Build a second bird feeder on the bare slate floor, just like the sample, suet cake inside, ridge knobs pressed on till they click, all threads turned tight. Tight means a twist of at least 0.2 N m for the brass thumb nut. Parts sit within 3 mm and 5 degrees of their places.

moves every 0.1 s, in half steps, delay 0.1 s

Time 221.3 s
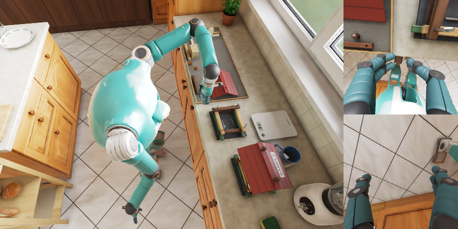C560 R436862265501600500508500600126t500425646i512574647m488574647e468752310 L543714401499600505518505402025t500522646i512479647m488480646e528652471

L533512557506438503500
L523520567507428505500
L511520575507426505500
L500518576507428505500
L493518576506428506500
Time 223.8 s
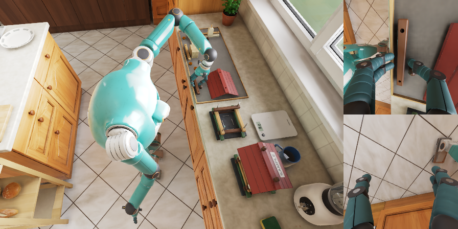C560 R436862265501600500508500600126t500425646i512574647m488574647e468752310 L537733444479598497597521514028t500523645i512478647m488478647e502656500

Lt500495500i500506500m500505500
hold
Li500506500m500505500
Lt500495500i500506500m500505500
Lt500495500i500506500m500505500
Lt500501500i500501499m500505500
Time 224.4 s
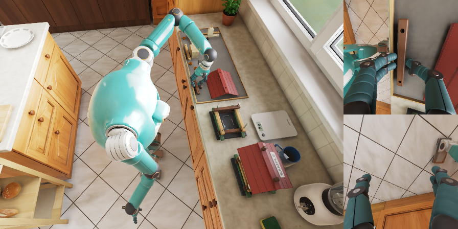C560 R436862265501600500508500600126t500425646i512574647m488574647e468752310 L537733444479598497597521514017t500518645i512484647m488483647e502656500

Lt500496498i500505498m500503499
Lt500486494i500512495m500510496
Lt500476489i500518493m500516493
Lt500474487i500520491m500518492
L502488499
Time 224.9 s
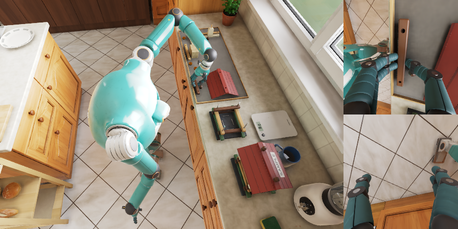C560 R436862265501600500508500600126t500425646i512574647m488574647e468752310 L537733444479598497597521514013t500516645i512486646m488486646e502656500

L502468499t500476488m500518492
L515448486501506497500e507480492
L535436468501520497500e532478475
L557436446501538497500
L576440428500552496500
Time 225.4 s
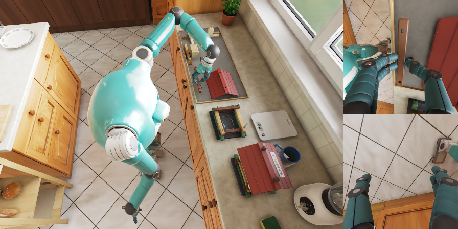C560 R436862265501600500508500600126t500425646i512574647m488574647e468752310 L540724441480598498598520508012t500516645i512486646m488486646e504652498

L580446414499560494500
L573446404498564492500
L557448395498564492500
L537454386498564492500e558478401
L527460380496564493500
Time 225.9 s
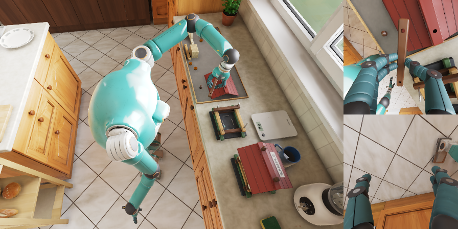C560 R436862265500600500508500600126t500425646i512574647m488574647e468752310 L559708417486599507588515455012t500516645i512486646m488486646e525650475

L531466378494564494500
L538476378494564494500
L546486380494564494500
L552496386493560495500
L551504396494556497500
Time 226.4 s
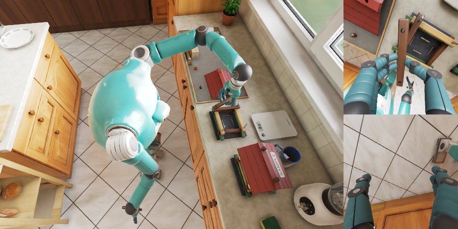C560 R436862265500600500508500600126t500425646i512574647m488574647e468752310 L568700384496600508547509412012t500516645i512486646m488486646e536648445

L545508414495544499500
L534508436496528498500
L522506462498516497500
L513504486498506497500
hold
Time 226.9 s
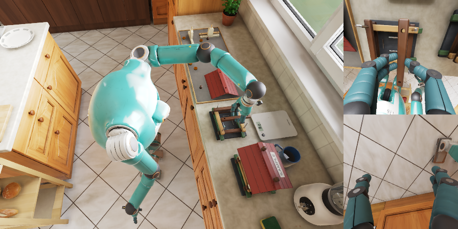C560 R436862265500600500508500600126t500425646i512574647m488574647e468752310 L578701363499600506513506401012t500516645i512486646m488486646e537651422

L501500502
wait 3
L501500502
hold
L501500502
hold
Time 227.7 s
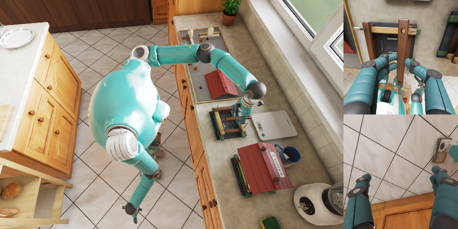C560 R436862265501600500508500600126t500425646i512574647m488574647e468752310 L579701363500600505513505401012t500516645i512486646m488486646e537651422

hold
L503504485508500502500
L503508470514498504500
L503508466515498503500
L504506475513500502500
L502504487507500500500
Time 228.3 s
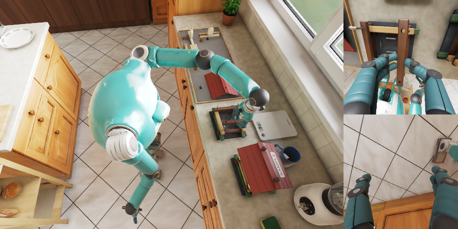C560 R436862265500600500508500600126t500425646i512574647m488574647e468752310 L579703358498599513514513402012t500516645i512486646m488486646e535652410

L501504497
L500506500
L500510500
L500510500
L500510500i500519492m500519491
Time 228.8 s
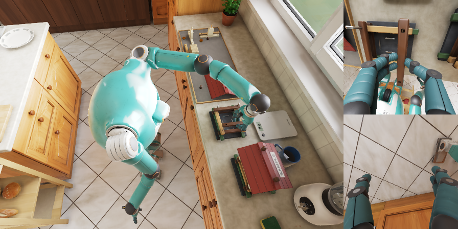C560 R436862265501600500508500600126t500425646i512574647m488574647e468752310 L580704357497599516514516402012t500516645i512486646m488486646e534654405

hold
hold
hold
L500518500
L500538500
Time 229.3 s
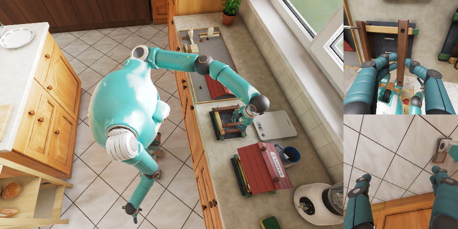C560 R436862265501600500508500600126t500425646i512574647m488574647e468752310 L580706357498599516514516402012t500516645i512486646m488486646e534654405

L498552501
L498552501
L500544500
L500530500
L500516500
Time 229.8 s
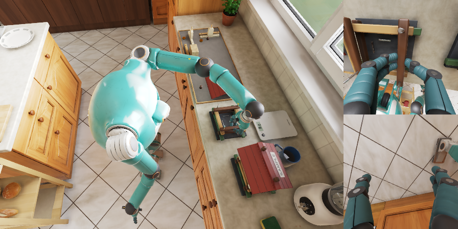C560 R436862265501600500508500600126t500425646i512574647m488574647e468752310 L580718357498599516514516402012t500516645i512486646m488487646e535660407

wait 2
Lt500482492i500515494m500514494
Lt500494497i500505498m500505498
Lt500501500i500499500m500499500
Lt500502500i500498500m500498500
Lt500503500i500497500m500497500
Lt500504500i500496500m500496500
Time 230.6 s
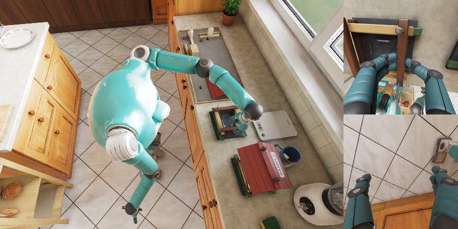C560 R436862265501600500508500600126t500425646i512574647m488574647e468752310 L579720357498599516514516402016t500518645i512485647m488485646e535661407

Lt500513500i500487500m500488500
Lt500519500i500480500m500480500
Lt500517500i500481500m500481500
hold
hold
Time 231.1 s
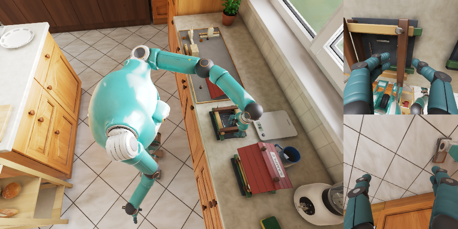C560 R436862265501600500508500600126t500425646i512574647m488574647e468752310 L580720357498599516514516402051t500536645i512467647m488467647e536661407

hold
L500496500
L499476503
L496454514502498499500
L486452548500490500500
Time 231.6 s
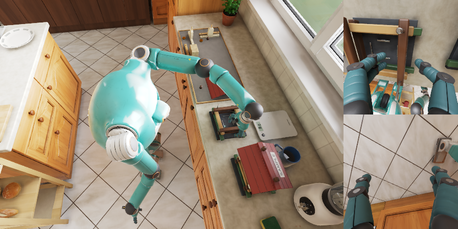C560 R436862265501600500508500600126t500425646i512574647m488574647e468753310 L579718357498599516514516402061t500540645i512461647m488461646e536660407

L477464583498480501500
L472480611498472501500
L468492620498466501500
L468498623498464501500
L469500625498464501500
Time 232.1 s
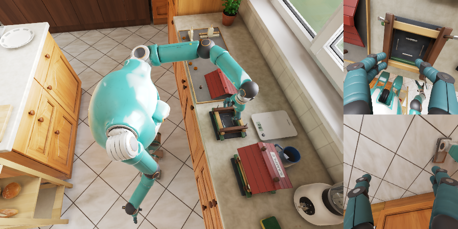C560 R436862265501600500508500600126t500425646i512574647m488574647e468752310 L574709379496599514533515407061t500540645i512461647m488461646e538654436

L474500626498464501500e466490624
L480502628498464501500e458490615
L484500627500464500500e450496608
L486500626500464500500e443496601
L486498626499464498500
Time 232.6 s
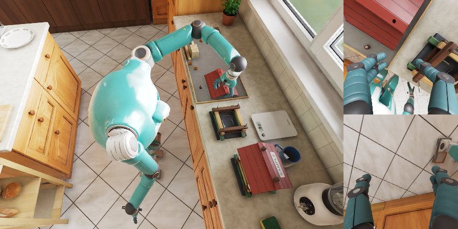C560 R436862265501600500508500600126t500425646i512574647m488574647e468753310 L568710414493599510562512423061t500540645i512461647m488461646e529652469

L483502626499464498500
L478498624499464498500
L473498625499464498500
L470500624499466498500
L468500623499466498500
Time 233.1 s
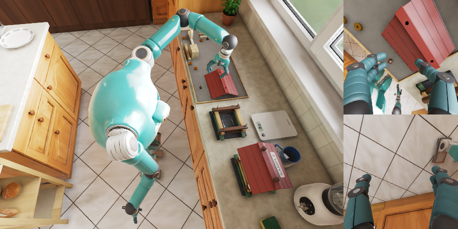C560 R436862265501600500508500600126t500425646i512574647m488574647e468753310 L563709448492600505585509448061t500540645i512461647m488461646e510651493

L465500622500464500500
L464498621501464497500
L460498618501466497500
L455498617501466497500
L452500616501464497500
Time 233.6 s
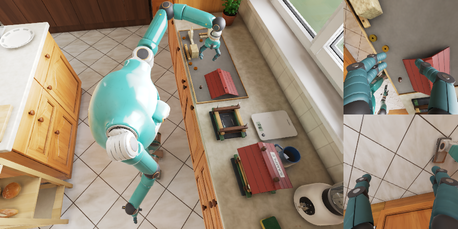C560 R436862265501600500508500600126t500425646i512574647m488574647e468753310 L554709481493600502597507478061t500540645i512461647m488461646e488649506

L451500614501464497500
L450498605502468499500
L455498593502472499500
L466500573502480499500
L476500551500490500500
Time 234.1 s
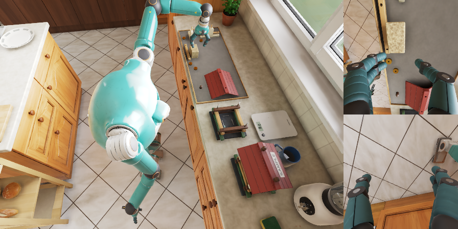C560 R436862265501600500508500600126t500425646i512574647m488574647e468753310 L541709511495600500599505509061t500540645i512461647m488461646e470647510

L487500526500496500500
hold
hold
L502500499
L502504499
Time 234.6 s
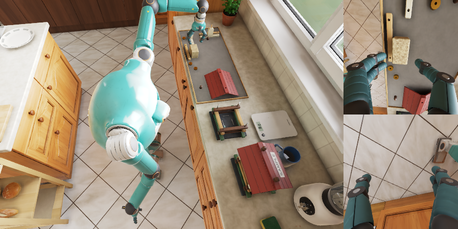C560 R436862265501600500508500600126t500425646i512574647m488574647e468753310 L538709518495600500599505514061t500540645i512461647m488461646e467646510

L498518501
L496534500500502500500
L495544499
L495548499499502498500
L496544500
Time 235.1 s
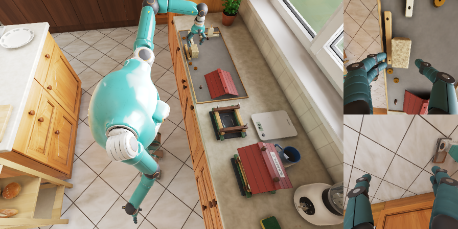C560 R436862265501600500508500600126t500425646i512574647m488574647e468753310 L538715518495600500599505513061t500540645i512461647m488461646e467646510

L498536501
L500526500
L500520500
hold
hold
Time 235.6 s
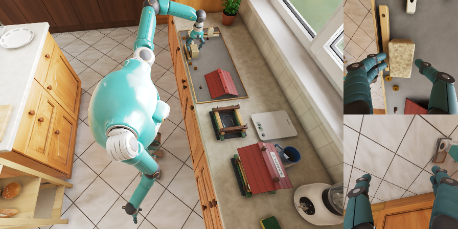C560 R436862265501600500508500600126t500425646i512574647m488574647e468753310 L537724518496600500599504513061t500540645i512461647m488461646e468647510

hold
Lt500495500i500505500m500505500
hold
Li500505500m500505500
Lt500495500i500505500m500505500
Li500505500m500505500
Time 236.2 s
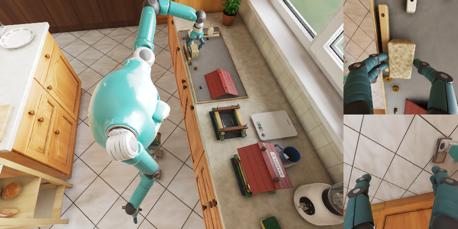C560 R436862265501600500508500600126t500425646i512574647m488574647e468753310 L537724518496600500599504513053t500535645i512465647m488466646e468647510

Lt500496500i500505500m500505500
Lt500498500i500502500m500502500
Lt500493499i500506499m500505499
Lt500488497i500509498m500509498
Lt500487497i500510498m500510498
L501490497t500486497i500512498m500511498
L502472496
L509452481
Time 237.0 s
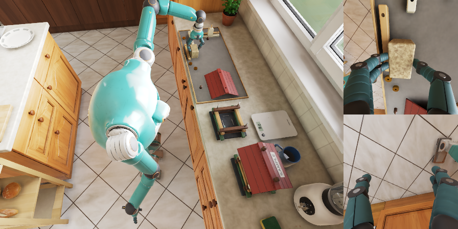C560 R436862265501600500508500600126t500425646i512574647m488574647e468753310 L537724517496600500599504513046t500532645i512469647m488469646e468647510

L520440458
L532434432
L543436415
L547438403
L548440400
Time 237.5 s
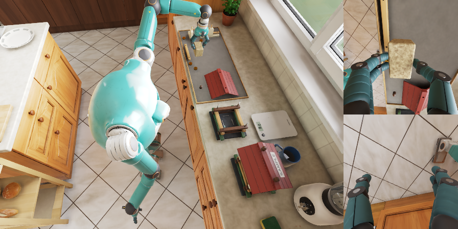C560 R436862265501600500508500600126t500425646i512574647m488574647e468753310 L543709504496600500599504513046t500532645i512469647m488469646e471647509

L546446397
L544452393
L544460389499500503500e582502473
Re502498496 L543466387e583496463
L542472385
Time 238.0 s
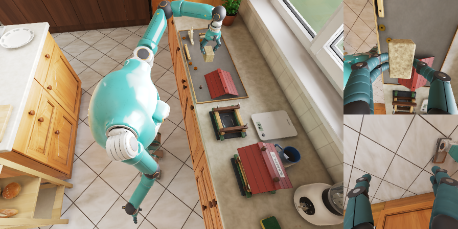C560 R436862266501600500508500600126t500425646i512574647m488574647e468752310 L555695475495600500599505513046t500532645i512469647m488469646e490649504

L538478383
L534476380
L527482380
L522490378
L516494377
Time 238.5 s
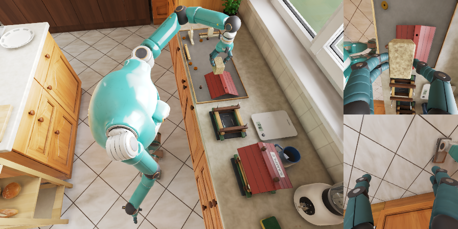C560 R436862265500600500508500600126t500425646i512574647m488574647e469752310 L565689443495600500599505513046t500532645i512469647m488469646e512648490

L513500376e561492425
L515502375e557490418
L519510378
L524518379
L528528382
